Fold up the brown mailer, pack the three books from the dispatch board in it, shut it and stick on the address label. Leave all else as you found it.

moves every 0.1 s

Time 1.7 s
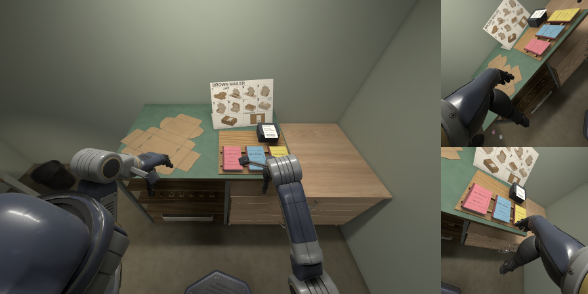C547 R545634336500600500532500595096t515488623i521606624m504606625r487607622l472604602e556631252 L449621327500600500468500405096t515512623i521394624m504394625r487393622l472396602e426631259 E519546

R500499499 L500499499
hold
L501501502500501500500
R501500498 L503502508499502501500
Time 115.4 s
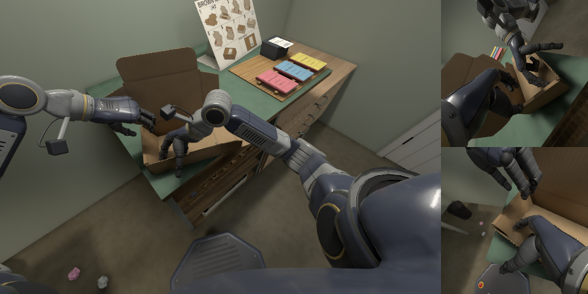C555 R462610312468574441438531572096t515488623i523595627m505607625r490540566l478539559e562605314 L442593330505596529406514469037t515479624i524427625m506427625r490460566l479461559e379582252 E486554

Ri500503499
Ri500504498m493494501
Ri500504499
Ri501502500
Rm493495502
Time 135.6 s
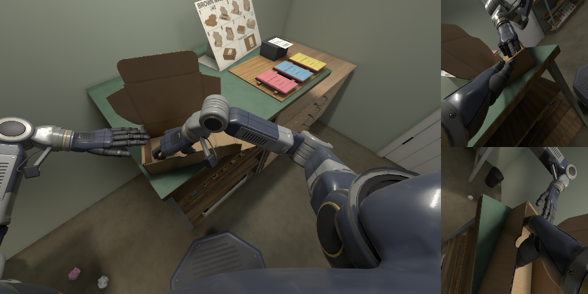C555 R465616323490597523403495477096t513489623i523597626m506608625r490540566l478539559e565599318 L420617323530595511409532473033t556396574i526352591m504344599r481351592l460377585e383597241 E486554

Ri500497501m500498500 L499517500i501511513r502512513
Rt503498500 Li501515516r502513514
Ri500499500 Li501516517m501508510
Ri501500500 Li501514515m501509510
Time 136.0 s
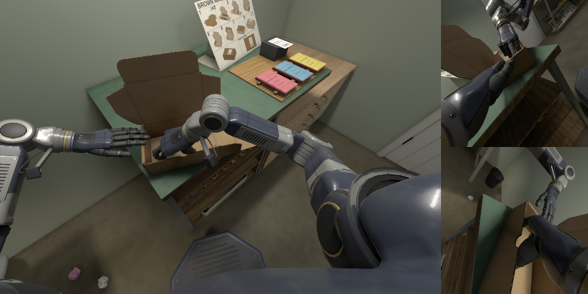C555 R465617323489597523403495477096t513488623i523597627m506606625r490540566l478539559e565600318 L420617323532594511410534473033t556396574i527352591m504344599r482351593l460377585e384598241 E486554

Rt504498499i501500500 Li501514515m501510511r502513514
Ri501500500 Li501515516r502514514
Ri501501499 Lm501510511r502514515
R501508502t505497499 Li501516517
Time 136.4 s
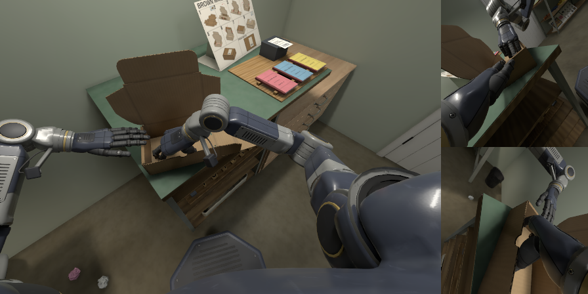C555 R465616323490597523403495477096t513488622i523598626m506606625r490540566l478539559e565599318 L420617323532594511410534473032t556396574i527353592m504345600r482352594l460377585e384598241 E486554

Rt507497499 Li501517517m501511511r502514515
Ri500498501 Li501518518r502516516
Rt506499499i500497501 Li500519519m500511511r502517516
Rt504500500i500496502 Lr502517516
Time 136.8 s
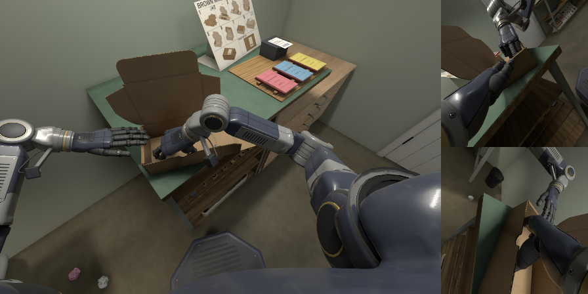C555 R465617323489597523403495476096t515486622i523600626m506606625r490540566l478539559e565600318 L420617323532594512410534473031t556396574i527354593m505347602r482353595l460377585e383598241 E486554

Rt506501500i500496501 L496513498i500520519m500510510r502517516
Rt503502500i500497500 L496504498i500521519
Rt504503501i500499500 L496494498
Rt504504501i500501499 L495487498m501505506e491482505
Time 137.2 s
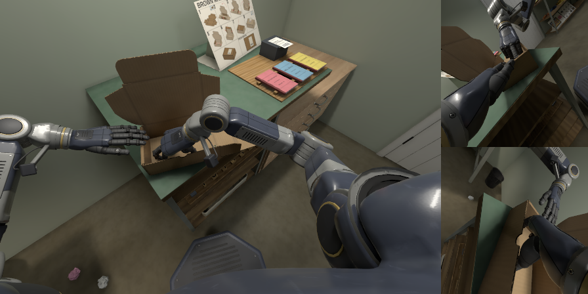C555 R465617323489597523403495476096t515487621i523598627m506606625r490540566l478539559e565600317 L420613322530595510409531473024t556396574i527360601m504354609r482360602l460377585e382596241 E486554

Rt504504501i501503499 L494481498498500503500i500516513m500503504r502512510e492484503
Rt501504501i501504499 L494473498501500495500i499514511m500495495r502508506e495491501
Rt505503501i501504498 L496472498503500492500i499508505m500492491r500499499
Rt504503501i501505498 L499484499502500495500i500489492r499489491
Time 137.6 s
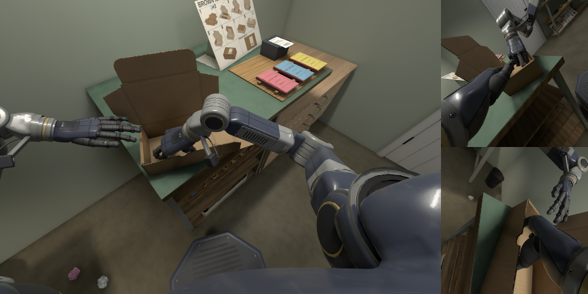C555 R466616323489597523403495476096t513489622i523601626m506606625r490540566l478539559e566599317 L419603322535593511411536473017t556396574i527377614m505351607r484370611l460377585e381592242 E486554

Rt501503501i501505498 L500496499i500484487m500495495r498488489
Ri501506498 Li500486488r499491491
Ri501507497 Li500493493r499494494
Ri501507497 Li500495494
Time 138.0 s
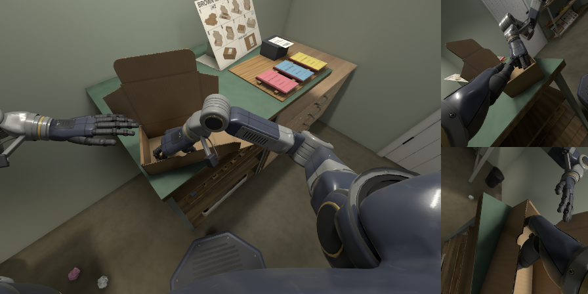C555 R466617322490597523403495477096t512490622i524602626m506606625r490540566l478539559e566599317 L419602321536593511411538473028t556396574i527360601m505346602r483357599l460377585e381592242 E486554

Rt506502501i501508497 Lm500500499
Lm500501500
Ri501508497 Li500499499
Rt503503501
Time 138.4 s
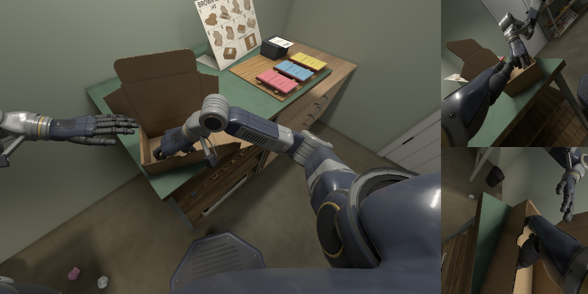C555 R466617323491597523403496477096t513489622i524607624m506606625r490540566l478539559e565599317 L419602321536593511411538473029t556396574i527357597m505347602r482355597l460377585e381592242 E486554

Rt506503501 L501499500m500499500
Rt505503501i500501500 Lt504502502i500502503m500500501
Ri500499500 Lt520521513i499509510m500508507r500511510l500502502
Rt506503501i500497501 Lt520550532i498524521m501523517r502550523l502522515
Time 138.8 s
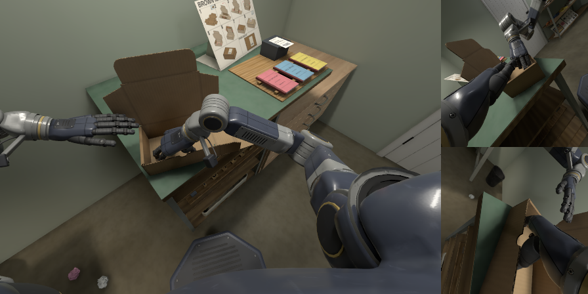C555 R466617323491597524403497477096t513489622i524610622m506606625r490540566l478539559e565599317 L419602321536593511411538473030t558398575i527358598m505347603r482355598l460377585e381592242 E486554

Rt505503501 Lt496578545i497532523m501537520r506591503l512564513
Ri500496502 Lt452590537i498524515m501536514r507588464l517578481
Lt442569518i499516507r505550448l513555459
Ri500496502m500501501 Lt462535503m501510501l509519466
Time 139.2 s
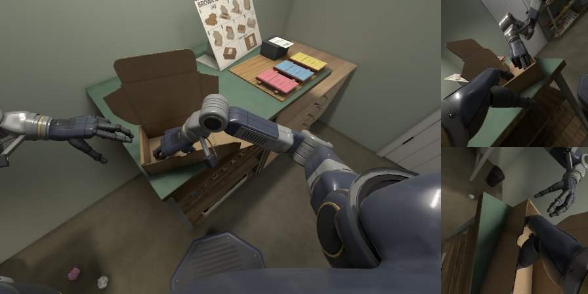C555 R466617323491597524403497477096t513489622i524608623m506606625r490540566l478539559e565599317 L419602321536593511411538473090t534497626i524393624m506391625r490459580l475460576e381592242 E486554

Ri500496501 Lt487516497l504502487
Rt505505502i500495501m500499500 Lt492503499i501500500m500502500r500500496l501500495
R504492501499500500500t502513503i500490502m500491500e502492504 Lt494490500i500507500m500510501
R507470503t502515503i500483502m500488500 Lt495486501i500509500m500513501
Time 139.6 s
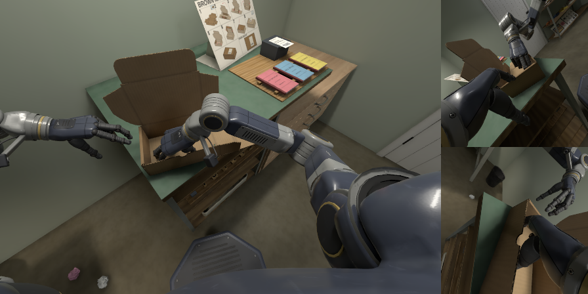C555 R466615323491597523403497476095t515493623i524603625m506603625r490540566l478539559e566597318 L419602321536593511411538473094t516507624i524400626m506396625r490460567l478461561e381592242 E486554

R510453504499499501500i500485501m500488500 Lt499488500i500509499m500513500
R513449503t499506500i500489500m500489500 Lt499491499i500509499m500511499
R522460508499499502500t500504500i500491500m500488500 Lt500496500i500503500m500505500
R535476514498499504500t500506499i500496500m500490500 Lt500497500i500504500m500505500
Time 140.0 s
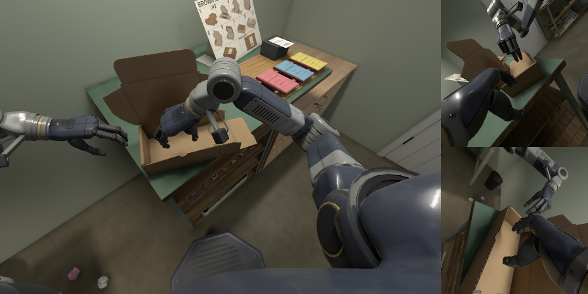C555 R473596325489597522403495475065t515506625i524585626m506587626r490540566l478539559e568588322 L419602321536593511411538473066t515493624i523412625m506411625r490460566l478461560e381592241 E486554

R545488519497500505500t500502500i500496500m500495500e536508483 L513490501499499503500t500495500m500502500r500500499l501500499
R550493520496500506500t500502500m500498500 L531475504498497507500t500489500i500505500m500504500r500500497l501500498
R552494521496500506500i500500499 L544471507497496510500t500498500i500501500m500502500r500501500l501500500
R552495521496500506500t501513499i499495500m500493499r500500498l500500499 L549477510496495511500t500504500m500501500r500500501e495471527
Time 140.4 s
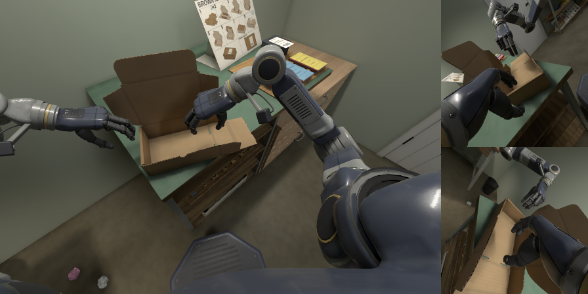C555 R490592333482597518404486475058t515509625i524582626m506582626r490540566l478539559e582594313 L427596323529595510410531470056t515486624i523415625m506414625r490460565l479461559e380587246 E486554

R549497522496499505500t500502500i500499500m500499500r499500500l501500500 L552487513495496512500t500506500l500500501e499468534
R546500524496499505500t500504499i500497500m500498499 L554495515495496513500e506468542
R540506529497499505500t499496500i500502500m500503500r500500501l500500501 L553501515495496513500e512469545
R532513534497498505500i500502500 L550505514496497512500e517471544
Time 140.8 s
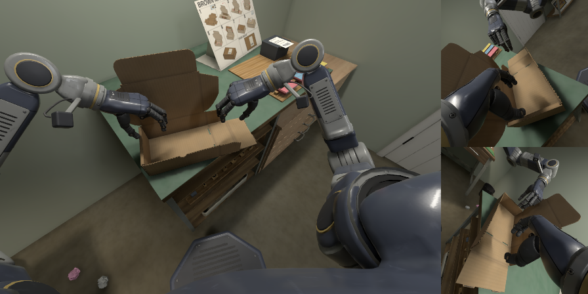C555 R512592345472595512406475475050t515514624i524579625m506579625r490540566l479539559e590598305 L452591329507600502408508462062t515491624i523415625m506415625r490460566l479461560e381572263 E486554

R525520538498497504500t500498500 L536519510497498508500e516487531
R520524541499497504500 L516539504e508514508
R517526542499497504500 L502538500500499500500e501522495
R516526542499497503500 L498518498
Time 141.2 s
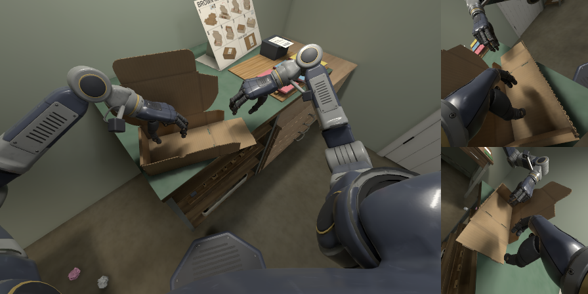C555 R521602363464593507410467472054t515512624i524581625m506581625r490540566l478539560e587597307 L461604332500600499409500460062t515492624i523415625m506415625r490460566l479461560e385573270 E486554

R512519530500498502500
R506508513
hold
hold
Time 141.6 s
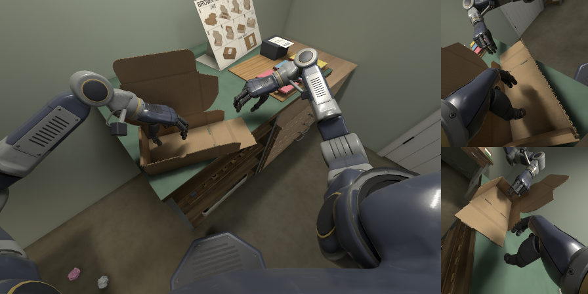C555 R525607371462592506411465470054t515512624i524581625m506581625r490540566l478539560e585595311 L461605332500600499409500459062t515492624i523415625m506415625r490460566l479461560e385573269 E486554

hold
hold
hold
R499499499 L499500499
hold
